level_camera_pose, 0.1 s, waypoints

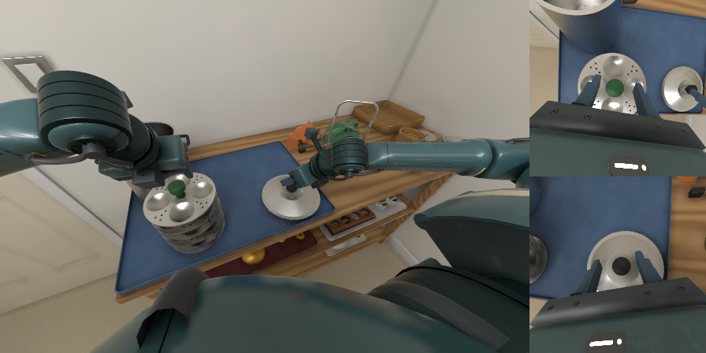R 85 380 379, -38 78 50, 79 0 61, 59. L -196 260 267, -12 86 49, 97 0 23, 58. Base. Camera 478, 0 70 71, 100 0 0
R521595345462578550579500561059 L451565317488586549597500523058 B500500500

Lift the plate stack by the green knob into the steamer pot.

R522596345462578550579500561059 L451565316488587549598501522058
